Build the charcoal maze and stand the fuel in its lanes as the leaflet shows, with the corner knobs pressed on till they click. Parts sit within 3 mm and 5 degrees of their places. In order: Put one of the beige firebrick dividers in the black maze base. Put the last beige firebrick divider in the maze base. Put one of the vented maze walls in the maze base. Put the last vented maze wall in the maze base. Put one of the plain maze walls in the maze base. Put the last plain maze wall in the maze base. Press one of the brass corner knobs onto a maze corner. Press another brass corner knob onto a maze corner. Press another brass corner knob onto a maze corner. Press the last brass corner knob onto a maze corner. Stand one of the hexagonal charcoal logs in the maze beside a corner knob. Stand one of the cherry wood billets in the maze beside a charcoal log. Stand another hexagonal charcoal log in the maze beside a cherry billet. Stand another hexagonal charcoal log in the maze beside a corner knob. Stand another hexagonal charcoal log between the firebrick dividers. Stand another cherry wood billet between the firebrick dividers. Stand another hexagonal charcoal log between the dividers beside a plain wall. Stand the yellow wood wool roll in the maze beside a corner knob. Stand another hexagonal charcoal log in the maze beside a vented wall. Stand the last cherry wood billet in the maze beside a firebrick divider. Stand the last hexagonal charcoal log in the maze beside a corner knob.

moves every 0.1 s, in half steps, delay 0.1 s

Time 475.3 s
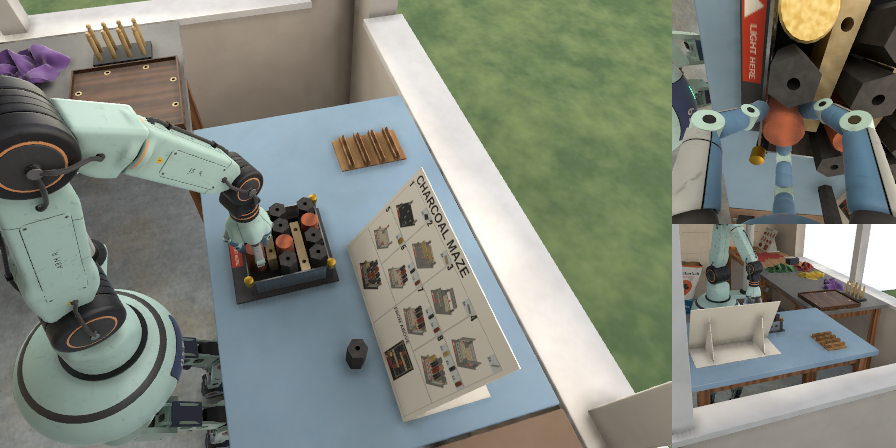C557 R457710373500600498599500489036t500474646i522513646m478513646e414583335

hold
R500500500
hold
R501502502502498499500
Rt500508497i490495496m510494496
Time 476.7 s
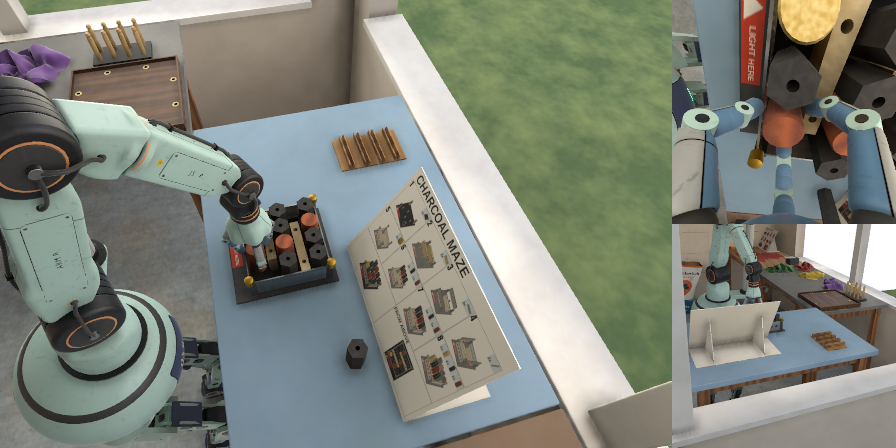C557 R458711374500600500599500490047t500468646i527516646m473515646e415583335

R501466497t500496500i504502500m496502500
R506446495
R512438488
R533452467500498500500
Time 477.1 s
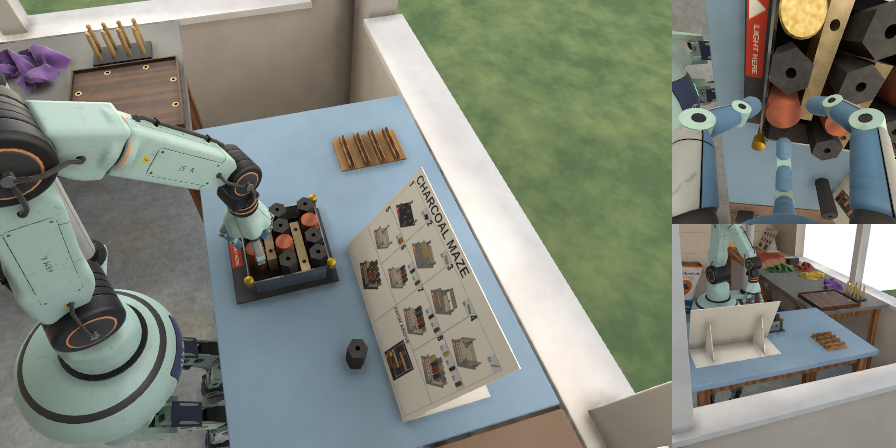C557 R458702373500600500599500490054t500465646i531517646m470517646e410582332

R555476447
R567494434498496501500
R573500428
R574502425500496500500
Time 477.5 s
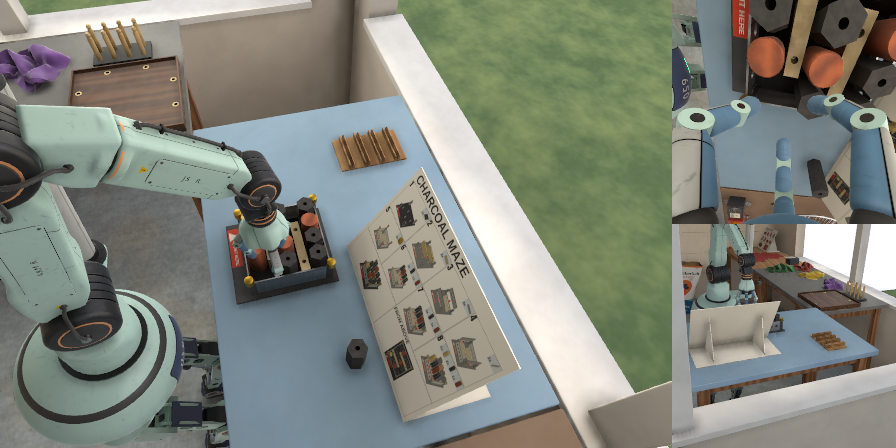C557 R470697361500600500600500492056t500464646i531518646m469518646e408582330

R575502424499496498500
R574504425497494499500
R574504425
R574502427499496498500
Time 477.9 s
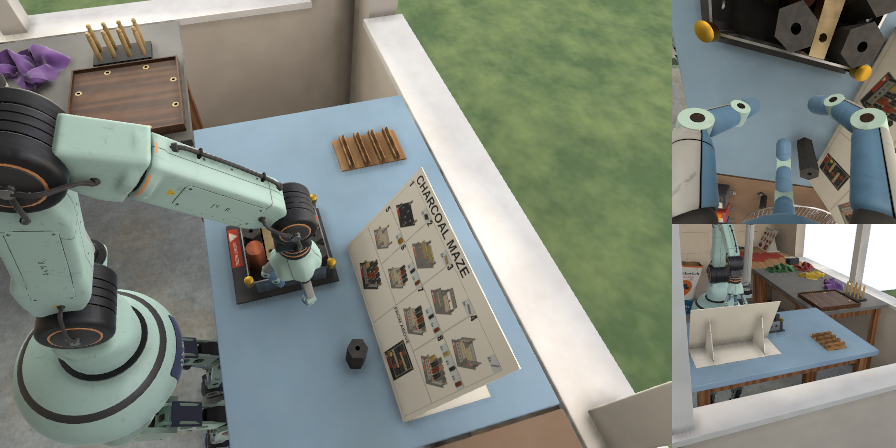C557 R486697345499600501600501496056t500464646i531518646m469518646e416583331

R576502426499496498500
R575502424499496498500
R574504425497496499500
R571506428497496499500
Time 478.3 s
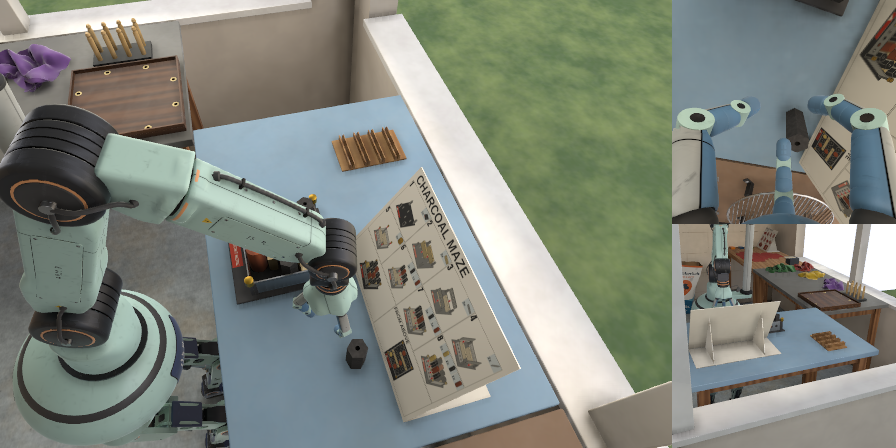C557 R502697329500600501600500499056t500464646i531518646m469518646e428587329

R564508438499496498500
R545516458
R520524480
R506518493
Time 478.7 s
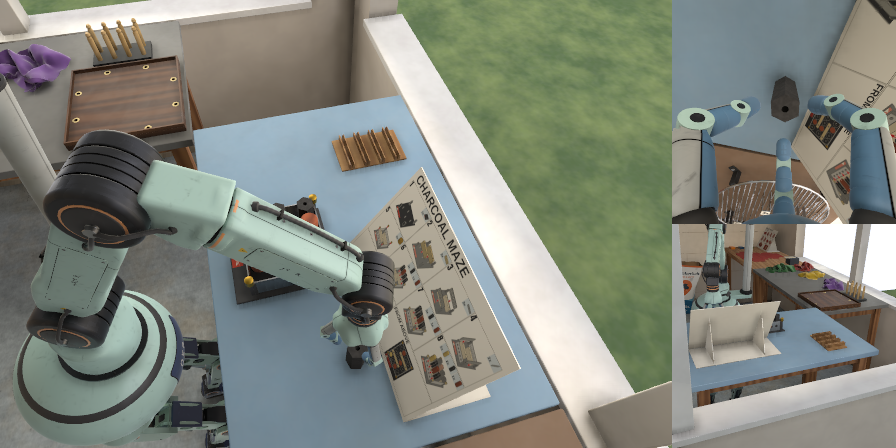C557 R513700317500600501600500501056t500464646i531518646m469518646e439593325

R501508497
hold
R500500500
R501502502
R498512501
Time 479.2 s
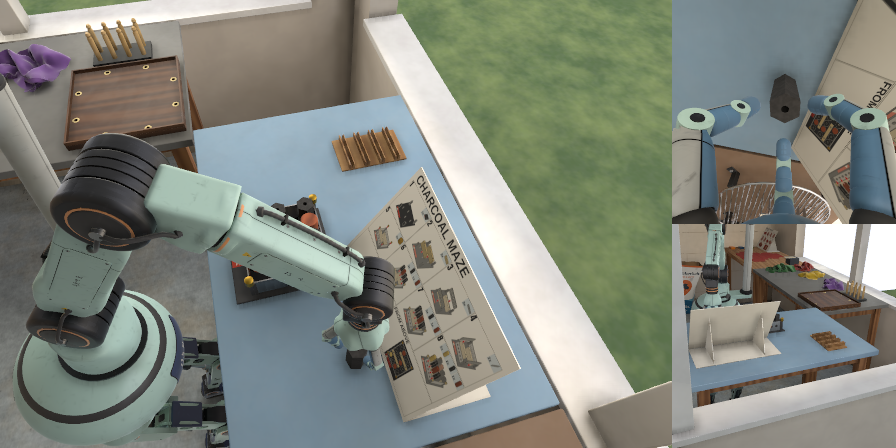C557 R514701317500600500600500501056t500464646i531518646m469518646e440594325

R497524499
R497534497
R497540499
R498536501
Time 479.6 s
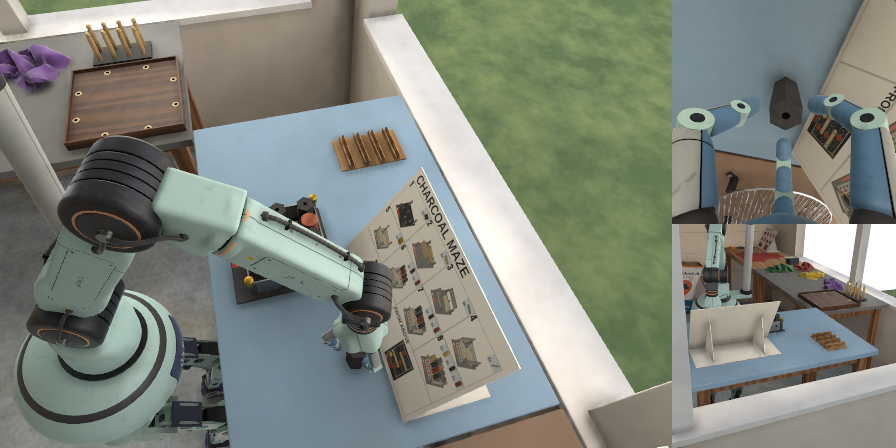C557 R513706316500600500600500501056t500464646i531518646m469518646e442595325

R498530501
R500516500
hold
R500500500
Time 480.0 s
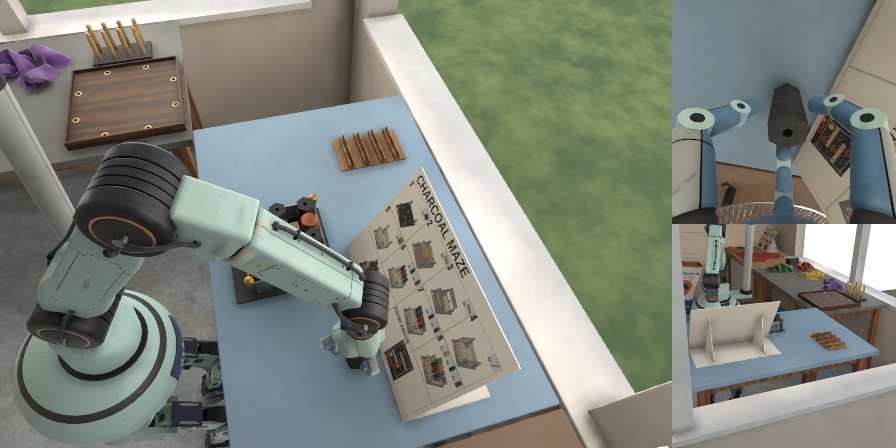C557 R513712317500600500600500501056t500464646i531518646m469518646e445597325

Rt500505500i495498500m505498500
Rt500511500i490495500m510495500
Rt500511500i490495500m510495500
Rt500510500i490494500m509495500
Rt500499499i498499498m502499498
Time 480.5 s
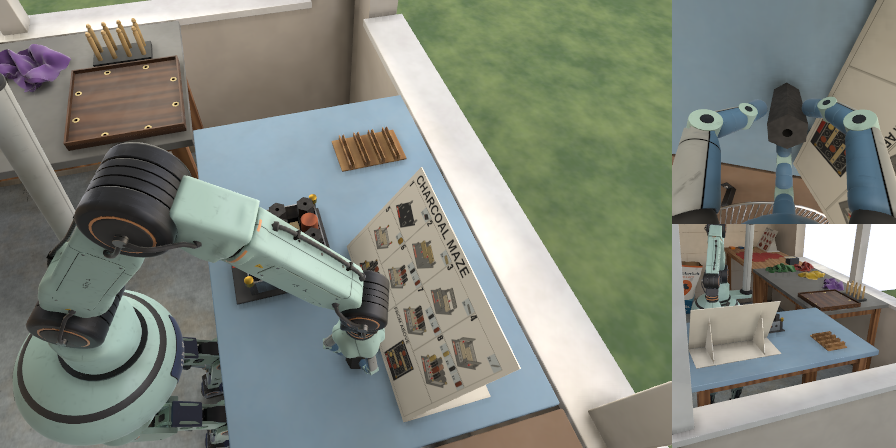C557 R513712317500600500600500501040t500474646i525514647m475514647e445597325

Rt500501498i494497496m507496496
R500498500t500503497i491496495m510495495
R500482500t500505498
R495464504t500505498i490496497
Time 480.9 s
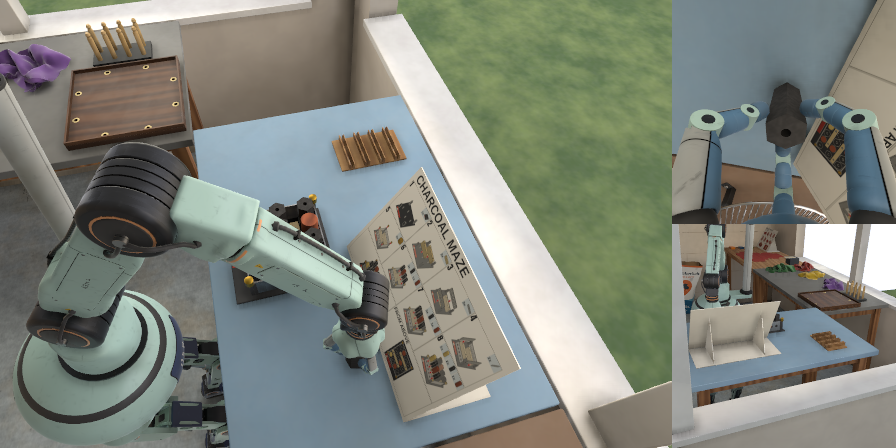C557 R513712317500600500600500501038t500475645i524513646m475513646e445597325

R476450520500504500500m511496496
R452446539500508500500
R433454557500510500500
R422466566501512502500
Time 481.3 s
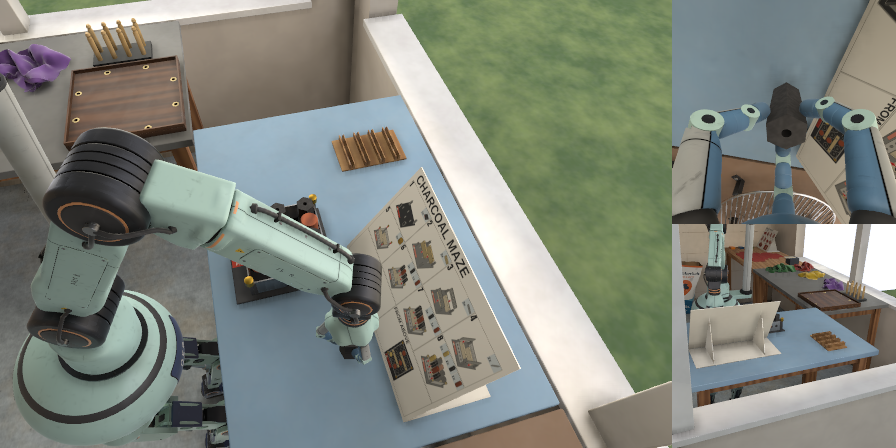C557 R508703321501600500600499498037t500475645i524513646m476513646e436592327

R420474569501512502500i489497496
R418474570501512502500
R418472570501512502500
R418472570501512502500
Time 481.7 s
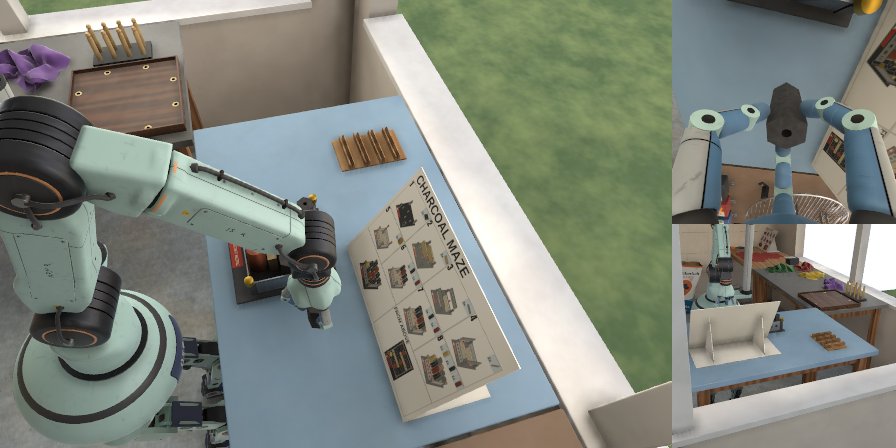C557 R491696336501600500599499489037t500475645i524513646m476513646e420584330

R416472571501512502500
R418474570501512502500m511497496
R420474569501512502500
R424474565501512502500
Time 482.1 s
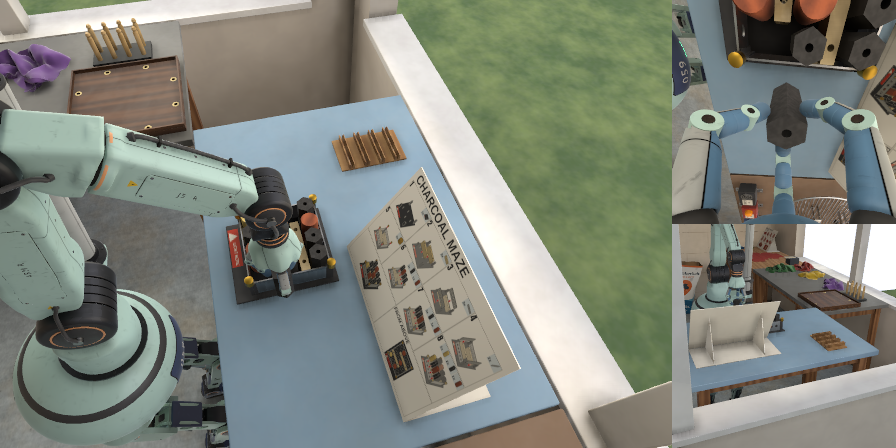C557 R473691351501600500598499480037t500475645i524513646m476513646e404581328

R442480551503510503500
R460488533503506503500
R481494517
hold
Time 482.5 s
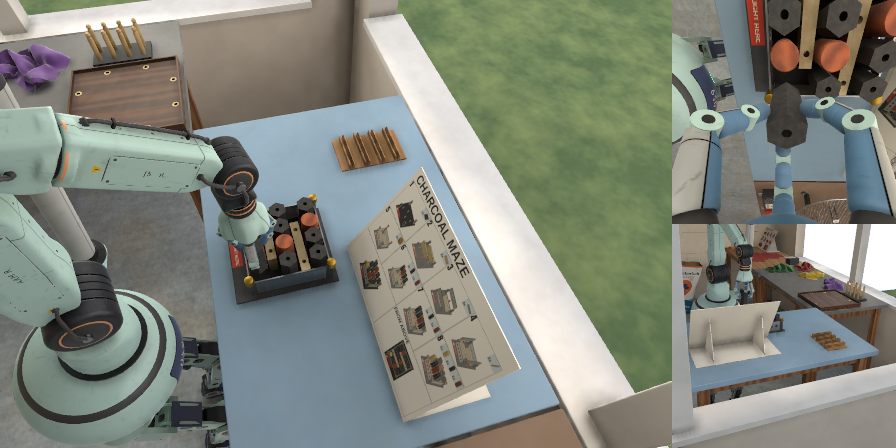C557 R460687362500600501596500473037t500475645i524513646m476513646e396580323

hold
R500500500
R500498500500496500500
R500498500500478500500
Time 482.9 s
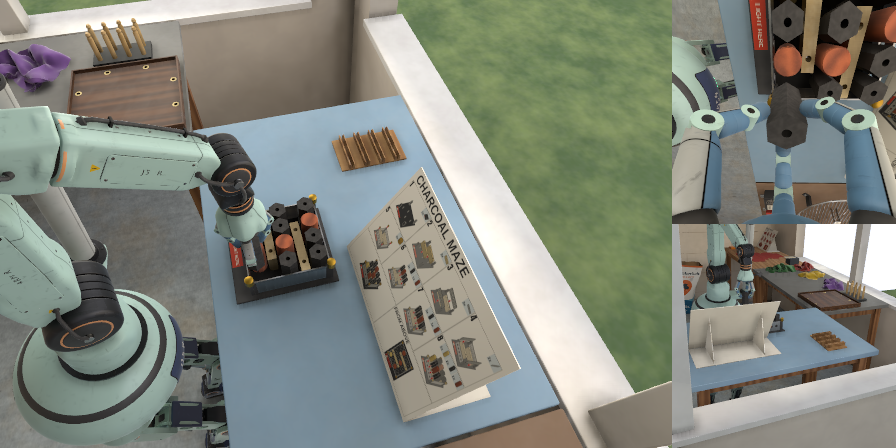C557 R459686362500600501596501473037t500475645i524513646m476513646e396580323

R502496499500458500500
R502496499500446500500
R502496499500442500500
R503496501500440500500
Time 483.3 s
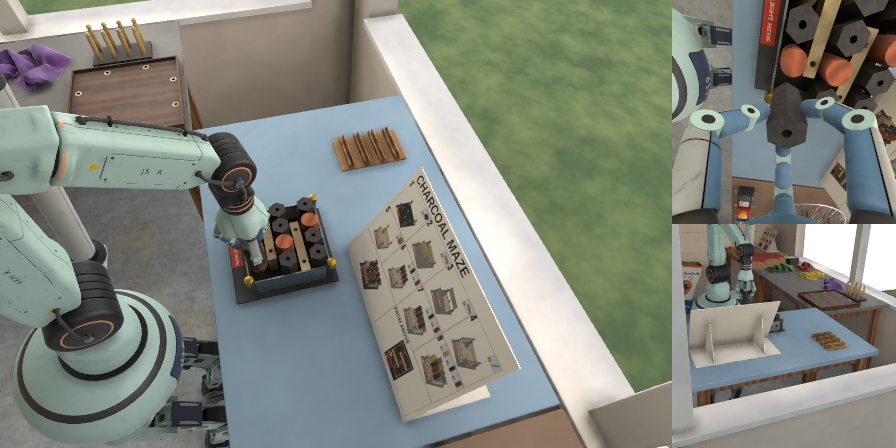C557 R459686362500600501600500499037t500475645i524513646m476513646e396580322

R502496499500442500500
R502496499500440500500
R502496499500440500500
R502496499500440500500
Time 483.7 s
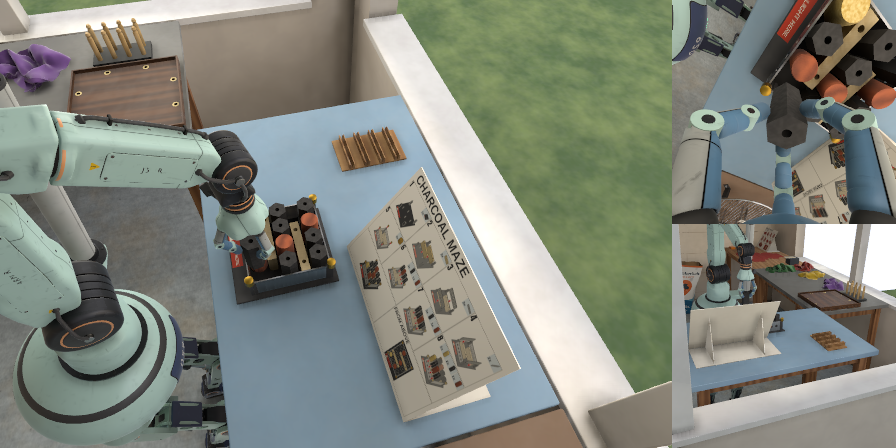C557 R460685362500600500590500543037t500475645i524513646m476513646e396580322

R502496499500440500500
R502496499500440500500
R502496499498440501500
R502496499498440501500
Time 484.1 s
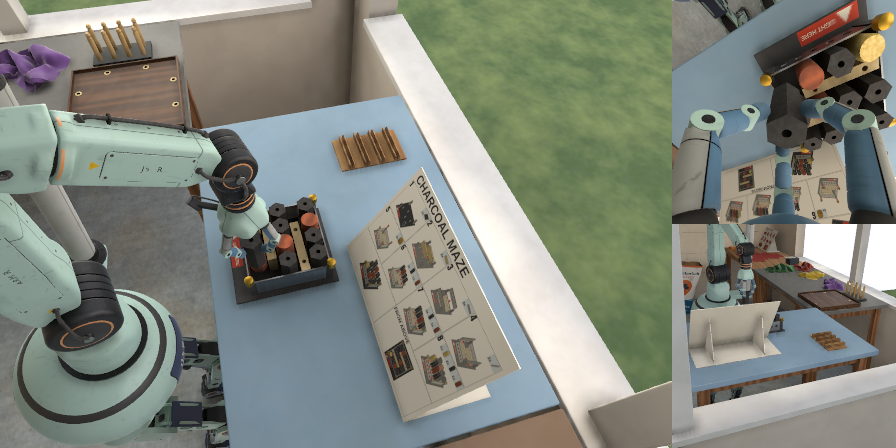C557 R460684362500600500562500578037t500475645i524513646m476513646e396580322

R502496499500442500500i489497496
R502496499500442500500
R502496499501440502500m512497496
R503498501501440502500
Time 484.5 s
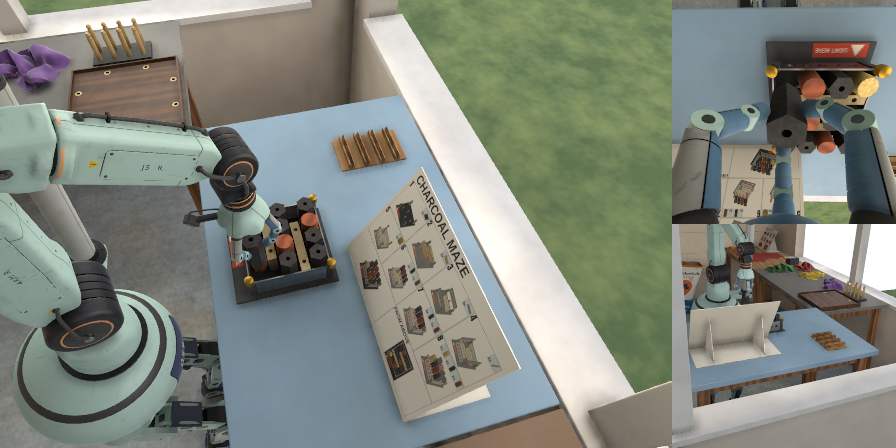C557 R460683362500600499522501597037t500475645i524513646m476513646e396580322

R502502499500442500500
R502512499500454500500
R500522500500470500500
R500526500500484500500
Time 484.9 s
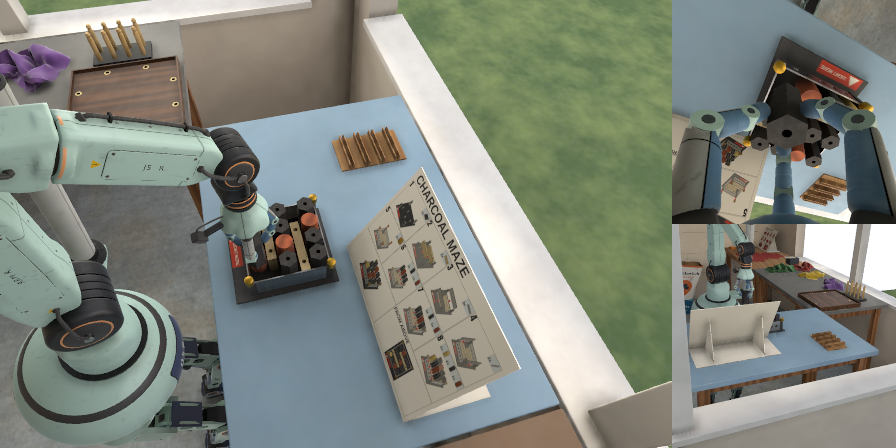C557 R461684362500600499481501598037t500476645i524513646m476513646e396580323

R500530500i488497496
R499536498
R499542498
R500554500
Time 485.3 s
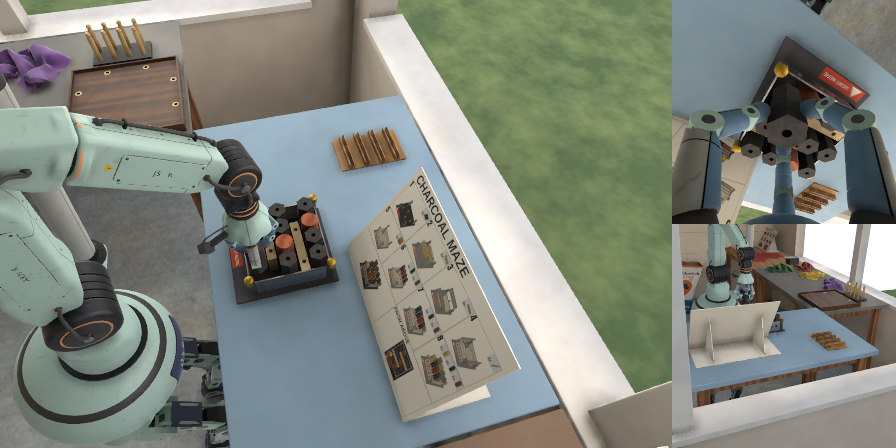C557 R461691362500600499474501597037t500476645i524513646m476513646e400580325

R500562500t500503499
R500560500
R500554500
R497542499
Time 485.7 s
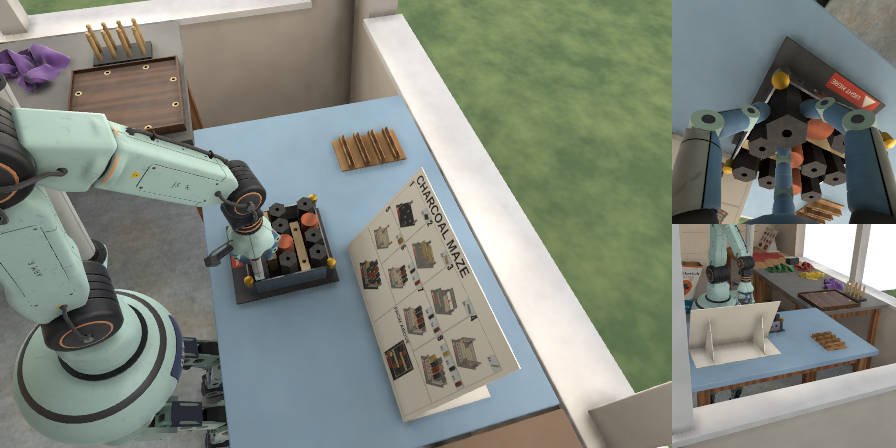C557 R461704362500600499475501597037t500475645i524513646m476513646e408581330

R497526499
R497512499
hold
hold
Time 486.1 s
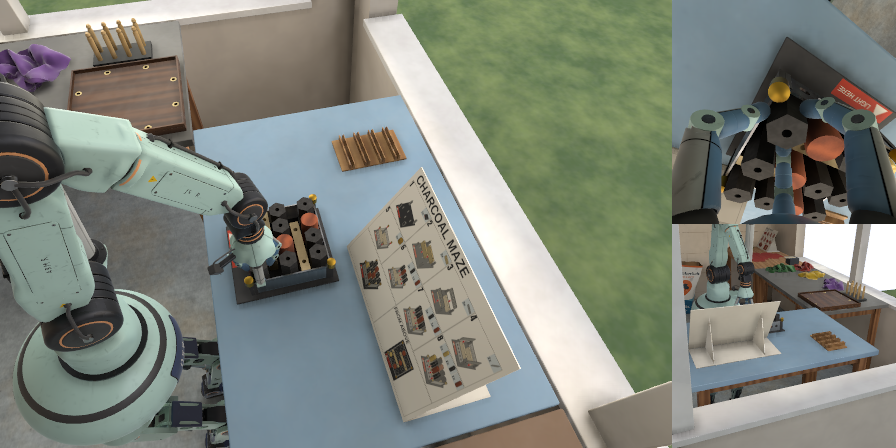C557 R461710361500600499475501597037t500475645i524513646m476513646e412583332

R500498500
hold
R500500500
R498502501t500502499i491498497m509498497
Rt500501500i497499499m503499499
R501502502502500499500t500499500i501501500m499501500
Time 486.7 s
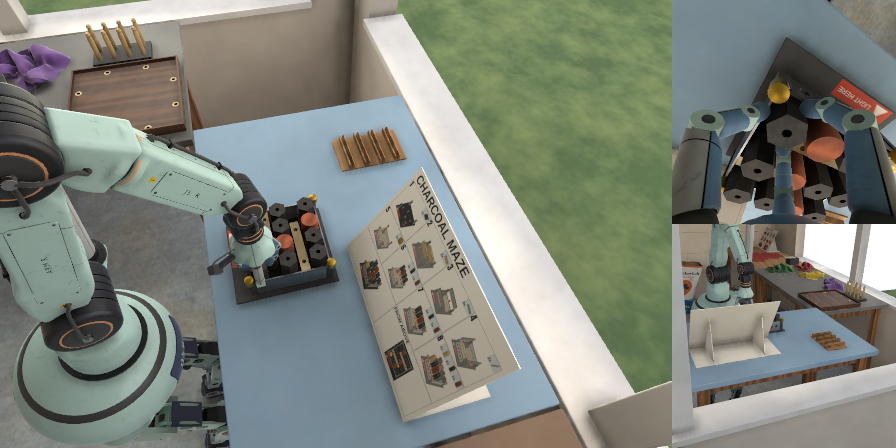C557 R461711361500600499475501597037t500475645i524513646m476513646e412583332

Rt500497500i503502500m497502500
R500500500t500497500
hold
R500498500t500497500
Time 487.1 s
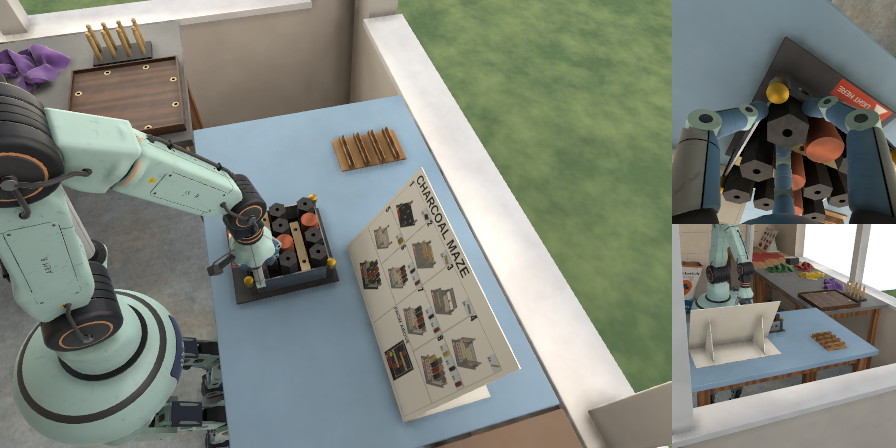C557 R461711362500600500475501597043t500473645i527515646m473515646e412583332

R500484500t500496501
R500466500t500491502i505504501m495504501
R500446500t500482501i514509501m486509501
R500430500
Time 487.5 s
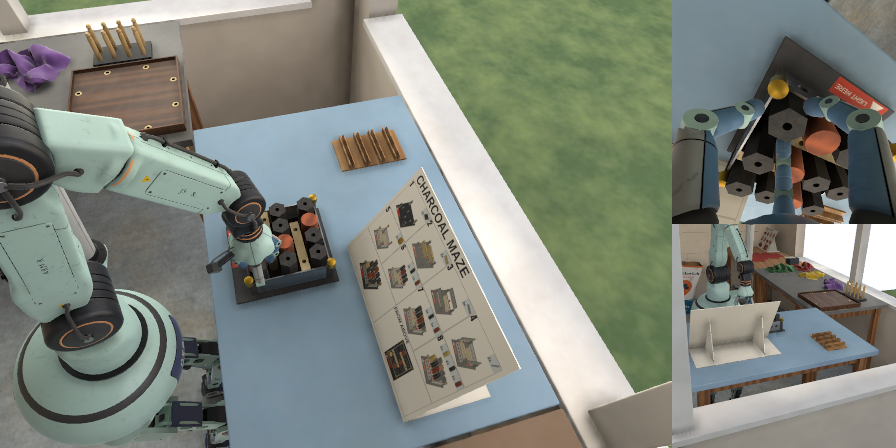C557 R461707362501600500475500597049t500468646i528516646m472516646e409582330

R502414499
R502406499
R501406502
R501412502
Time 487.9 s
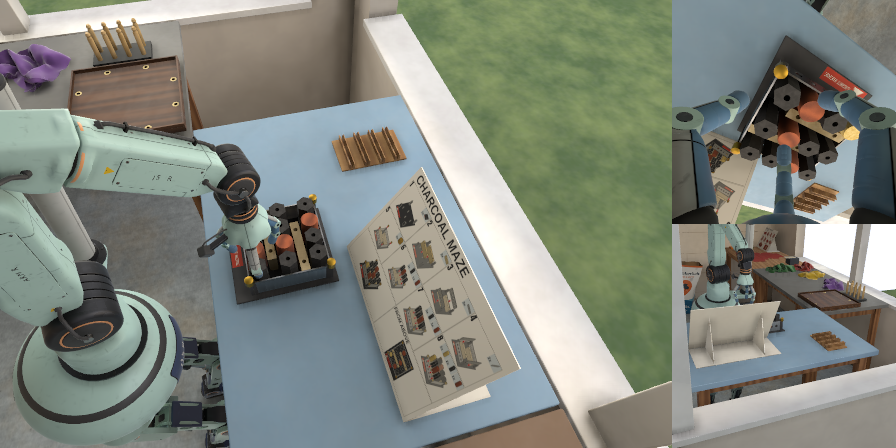C557 R461689362501600500475500597079t500452646i541524647m459524647e398580324

R500432500
R500456500
R502478499
hold
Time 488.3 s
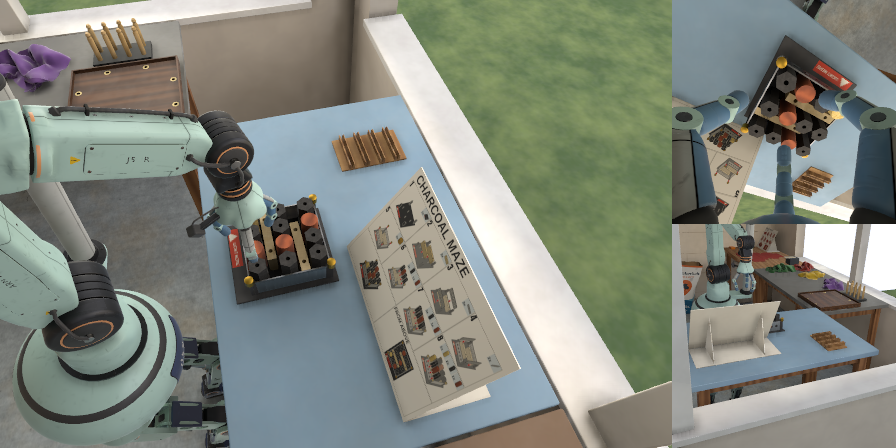C557 R460674362501600500475500597079t500452646i541524647m459524647e392580320

R500500500
hold
hold
hold
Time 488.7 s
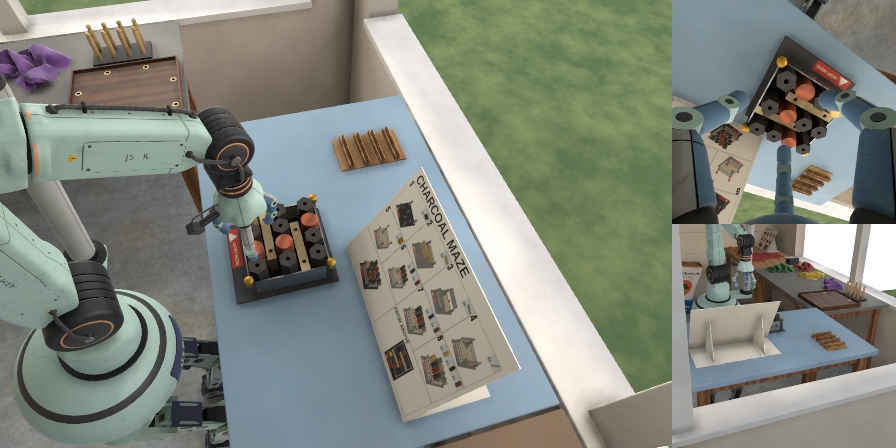C557 R461673362500600500475500597079t500452646i541524647m459524647e391580320

hold
hold
hold
hold
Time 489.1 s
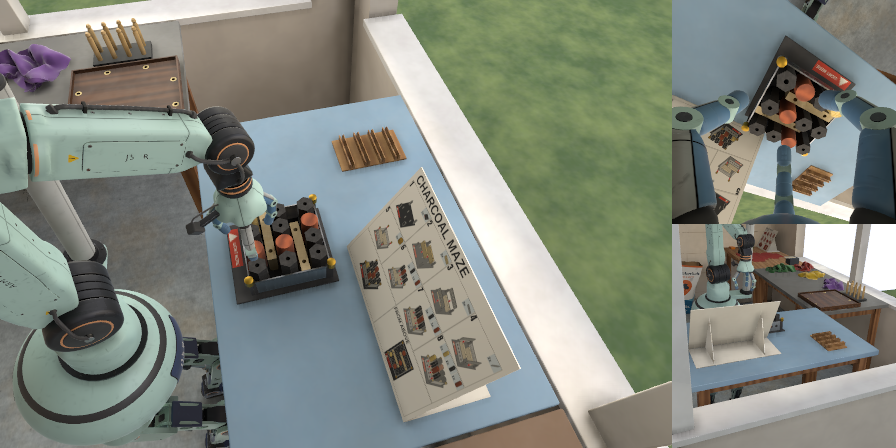C557 R461673362500600500475500597079t500452646i541524647m459524647e391580320

done
